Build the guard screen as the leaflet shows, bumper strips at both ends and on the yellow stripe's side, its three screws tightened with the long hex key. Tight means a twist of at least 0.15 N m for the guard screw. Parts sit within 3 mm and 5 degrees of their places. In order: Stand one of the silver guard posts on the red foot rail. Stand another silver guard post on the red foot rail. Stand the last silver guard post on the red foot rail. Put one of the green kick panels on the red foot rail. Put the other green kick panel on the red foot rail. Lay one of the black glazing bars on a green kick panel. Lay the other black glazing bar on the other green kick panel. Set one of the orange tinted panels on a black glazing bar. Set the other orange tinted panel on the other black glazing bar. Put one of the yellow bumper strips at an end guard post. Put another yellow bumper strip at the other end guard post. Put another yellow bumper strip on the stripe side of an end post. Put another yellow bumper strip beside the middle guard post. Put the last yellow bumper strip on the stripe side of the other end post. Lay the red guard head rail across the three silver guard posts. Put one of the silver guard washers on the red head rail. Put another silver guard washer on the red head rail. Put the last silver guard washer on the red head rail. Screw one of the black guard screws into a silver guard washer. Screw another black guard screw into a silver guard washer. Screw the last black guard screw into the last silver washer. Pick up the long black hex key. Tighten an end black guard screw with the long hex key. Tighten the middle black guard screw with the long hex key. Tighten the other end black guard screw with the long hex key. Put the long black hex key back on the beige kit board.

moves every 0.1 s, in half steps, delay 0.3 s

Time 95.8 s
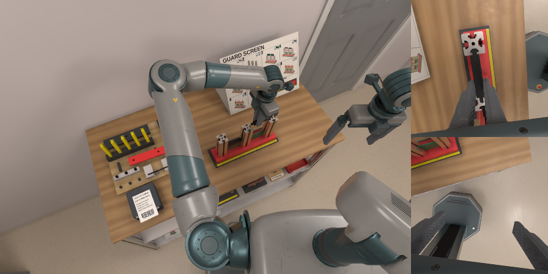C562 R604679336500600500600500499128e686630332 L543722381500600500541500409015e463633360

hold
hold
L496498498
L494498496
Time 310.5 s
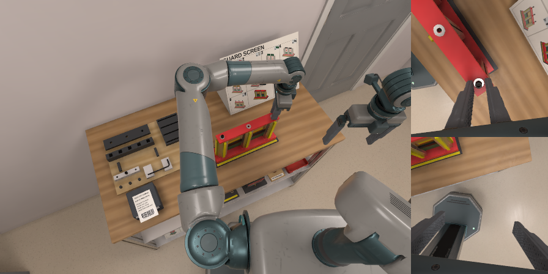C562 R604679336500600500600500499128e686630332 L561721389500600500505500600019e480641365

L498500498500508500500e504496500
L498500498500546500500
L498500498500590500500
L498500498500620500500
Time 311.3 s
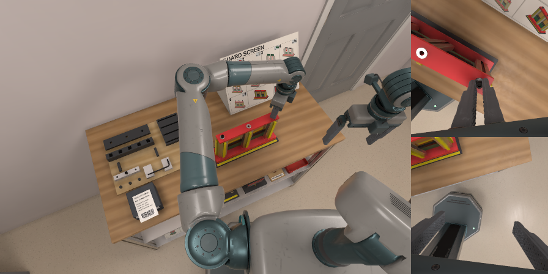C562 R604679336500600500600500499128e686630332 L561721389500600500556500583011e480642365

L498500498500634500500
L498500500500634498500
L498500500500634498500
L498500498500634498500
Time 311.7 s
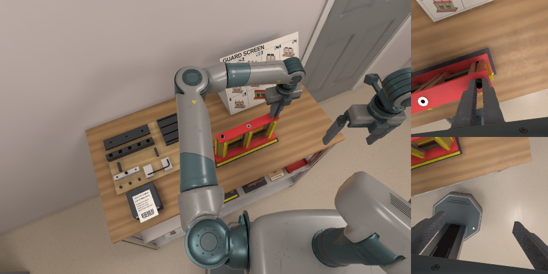C562 R604679336500600500600500499128e686630332 L561721389500600500599500514011e480644365

L498500498500634500500e498508500
L498500498500634500500
L498500498500634498500
L498500498500634498500
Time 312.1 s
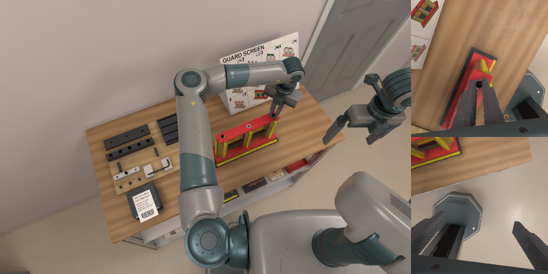C562 R604679336500600500600500499128e686630332 L561721389500600500577500436011e479647366

L498500498500634498500
L498500498500634500500
L498500498500634500500
L500500498502634500500
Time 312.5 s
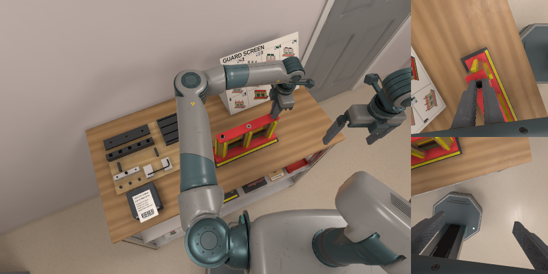C562 R604679336500600500600500499128e686630332 L561721389500600499503499400011e479648366

L498500498500634498500
L498500498500632498500
L498500498500632498500e500502500
L498500498500634500500
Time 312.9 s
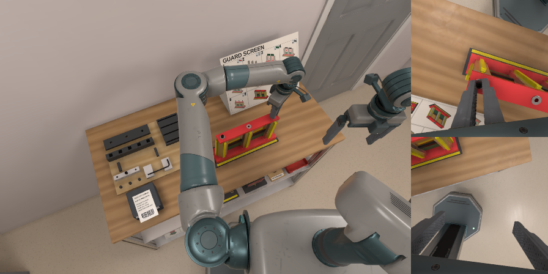C562 R604679336500600500600500499128e686630332 L561721389499600499428499431011e479650366

L500500498500634500500
L500500498500634500500
L498500498500632498500
L498500498500632498500
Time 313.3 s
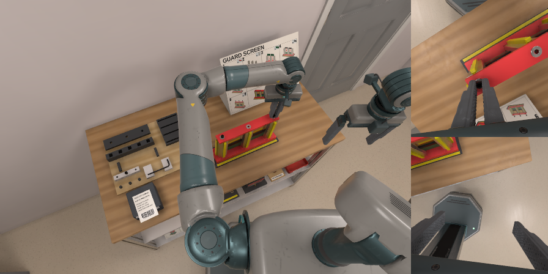C562 R604679336500600500600500499128e686630332 L561721389499600499400499507011e479650366

L498500498500626498500
L498500498502588500500
hold
L498500498500512500500
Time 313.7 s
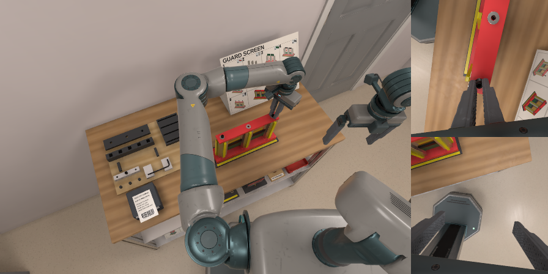C562 R604679336500600500600500499128e686630332 L561721389499600500438500579011e479652366

hold
hold
L498500498500500500511
hold
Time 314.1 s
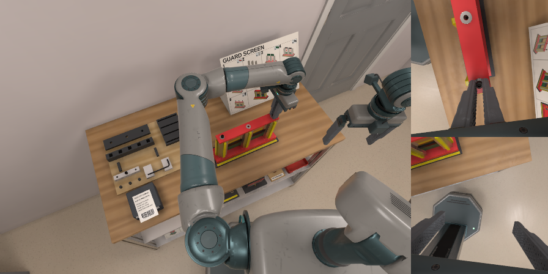C562 R604679336500600500600500499128e686630332 L561721389499600500463500593011e479652366

hold
hold
L498496496502492500500
L498496496502452500500
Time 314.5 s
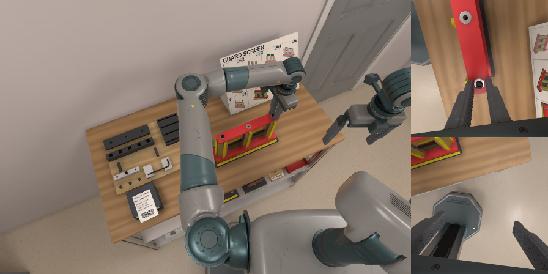C562 R604679336500600500600500499128e686630332 L561722389499600500463500593022e479652366

L498498498500410500500
L498498498500380498500
L498498498500370498500e500496500
L496498498500366500500
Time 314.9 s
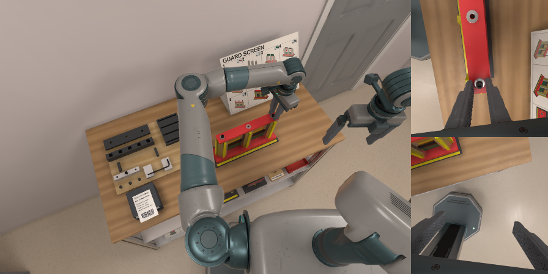C562 R604679336500600500600500499128e686630332 L561722389499600500448499586022e479652366

L496498498500366500500
L498498498500366500500
L498498498500366500500
L498498498500366500500
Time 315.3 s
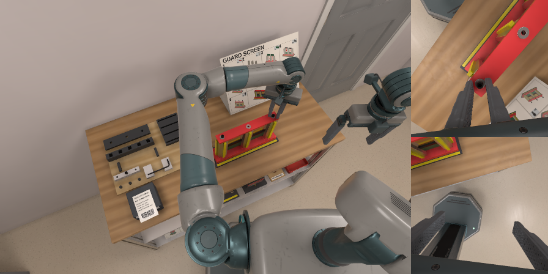C562 R604679336500600500600500499128e686630332 L561722389500600500402500522022e479651366

L498498498500368500500e504490500
L498498498500368500500
L498496496500368500500
L498498496500366500500
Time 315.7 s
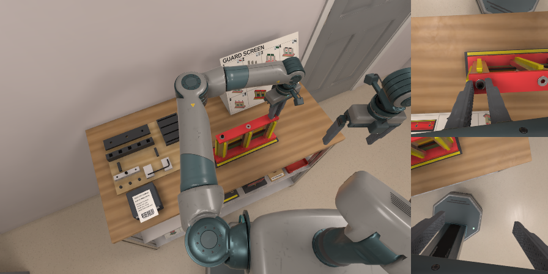C562 R604679336500600500600500499128e686630332 L561722389500600499419499442022e479651366

L498498498502366500500
L498498498502366500500
L498498498502366500500
L498498498500366500500
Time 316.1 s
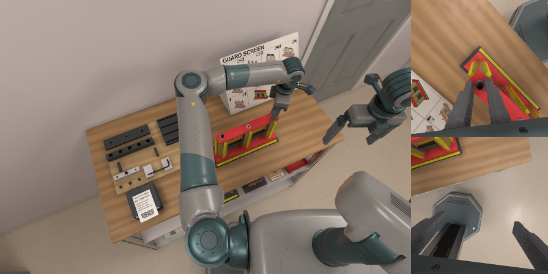C562 R604679336500600500600500499128e686630332 L561722389500600499489499401022e479649366

L498498498500368500500
L498498498500368500500e504492500
L498498498502368500500
L498498496502366500500
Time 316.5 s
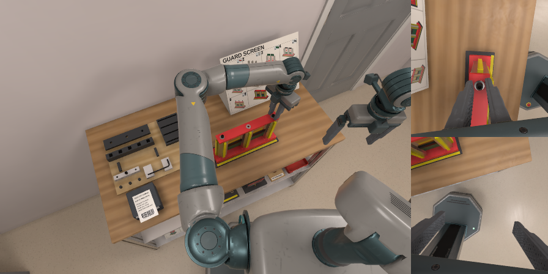C562 R604679336500600500600500499128e686630332 L561722389500600500566500425022e479648366

L498498496500366500500
L498498498500366498500
L498498498500366500500e502486498
L498498498500368500500
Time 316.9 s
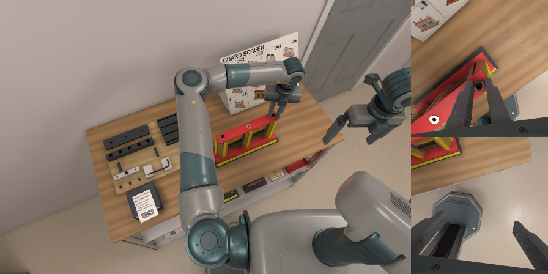C562 R604679336500600500600500499128e686630332 L561722389500600500600500499022e479646366

L498498498500368500500
L498498498500368500500
L498498496500374500500
L498498498500412500500
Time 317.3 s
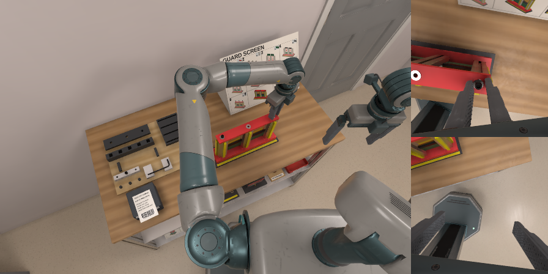C562 R604679336500600500600500499128e686630332 L561722389500600500568500573022e480643365

hold
L498498498500488500500
L498498496500498500478
hold
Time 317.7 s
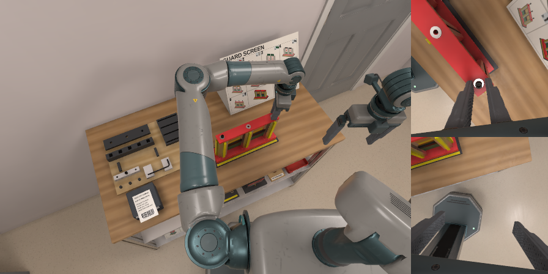C562 R604679336500600500600500499128e686630332 L561722389500600500507500600022e480641365

hold
hold
hold
hold
hold
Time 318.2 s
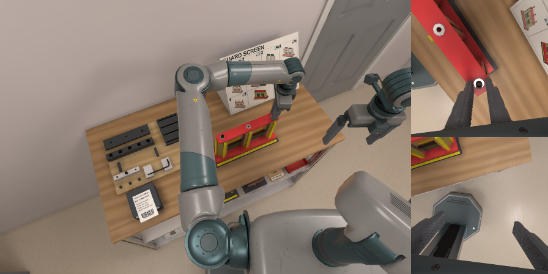C562 R604679336500600500600500499128e686630332 L561722389500600500504500600022e480641365

hold
L498498498500508500500
L498498498500546500500
L498498498500590500500
L498498498500620500500
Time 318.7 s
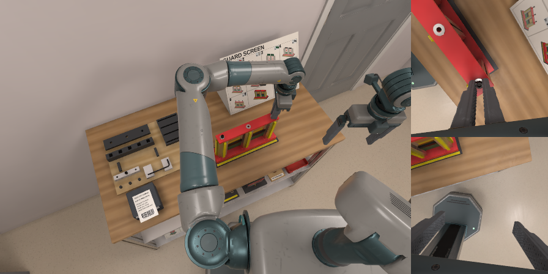C562 R604679336500600500600500499128e686630332 L561722389500600500504500600012e480641365

L498498498500630500500
L498498498502634500500
L498498498502634500500
L498498498502634498500e496508500
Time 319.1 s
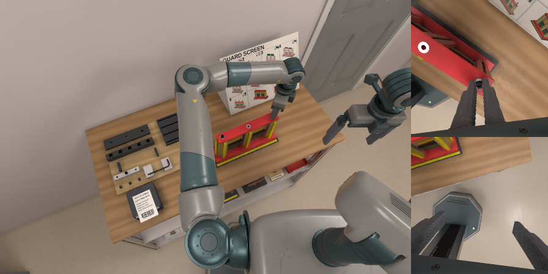C562 R604679336500600500600500499128e686630332 L561722389500600500548500588012e480643365

L498498500500632498500
L498498500500632498500
L498498500500634500500
L498500498502634500500
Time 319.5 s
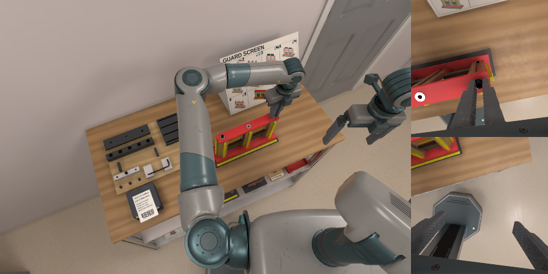C562 R604679336500600500600500499128e686630332 L561722389500600500597500523012e480645365

L498500498500634498500
L498500498500634498500
L498500498500634500500
L498500498500632500500
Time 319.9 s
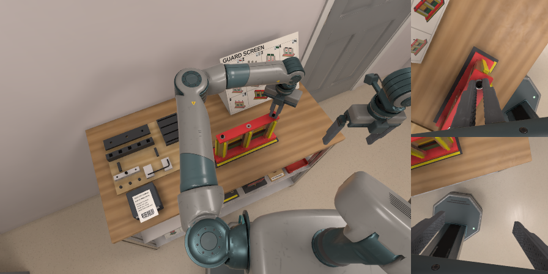C562 R604679336500600500600500499128e686630332 L561722389500600500583500444012e479647366

L498500498500632500500
L498500498500632498500e500502500
L498500498500634498500
L498500498502634500500
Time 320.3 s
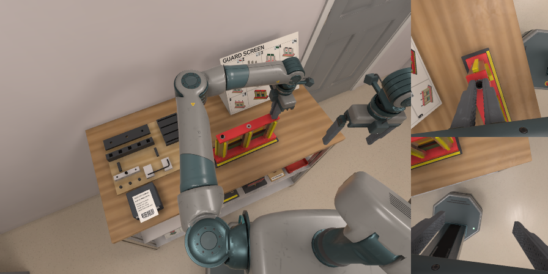C562 R604679336500600500600500499128e686630332 L561722389500600499513499401012e479649366

L500500498502634500500
L500500498500634500500
L498500498500634500500
L498500496500632498500
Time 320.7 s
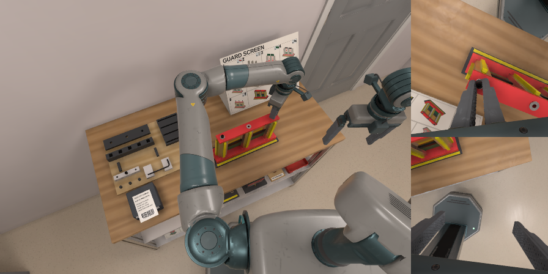C562 R604679336500600500600500499128e686631332 L561722389500600499435499424012e479650366

L498500496500632498500
L498498498500634500500
L498498498500634500500
L498498498500634500500
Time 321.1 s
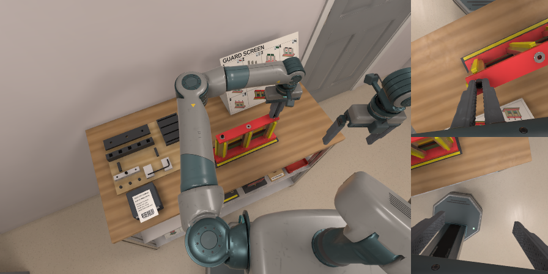C562 R604679336500600500600500499128e686630332 L561722389499600500400499497012e479651366

L498498498500626500500
L498498498500586500500
L498498498502542500500
hold
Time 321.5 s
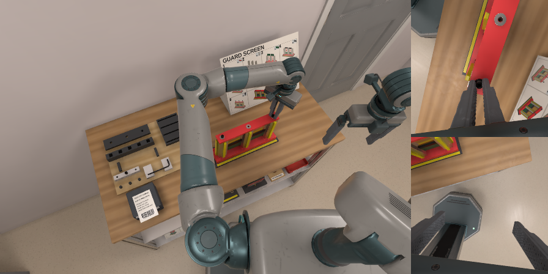C562 R604679336500600500600500499128e686630332 L561722389499600500439500579012e479653366

hold
hold
L498498498500500500510
hold
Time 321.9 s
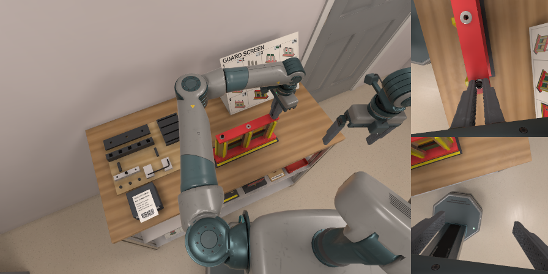C562 R604679336500600500600500499128e686630332 L561722389499600500463500593012e479653366

hold
hold
L498498498500476500500
L498496498500430500500e502494500
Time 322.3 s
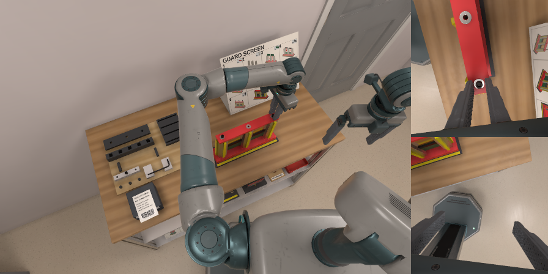C562 R604679336500600500600500499128e686630332 L561722389499600500463500593022e479653366

L498494498502392500500
L498494498502372500500
L498494496500368500500
L498494496500366498500
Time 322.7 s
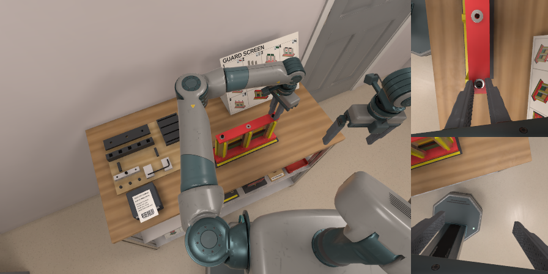C562 R604679336500600500600500499128e686630332 L561722389499600500441500581022e480653366

L498494498500366500500
L498494498500366500500e502492500
L498494498500368500500
L498494498500368500500
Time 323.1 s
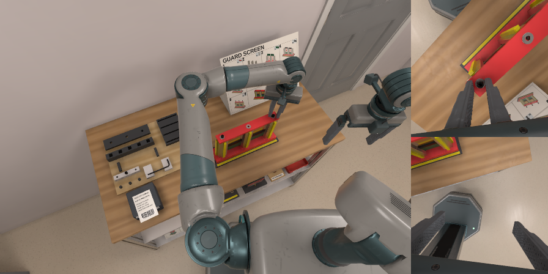C562 R604679336500600500600500499128e686630332 L561721389500600500401500511022e479651366

L498494496500368500500
L498494498500366500500
L496486498502390500500
L494472496502434500500
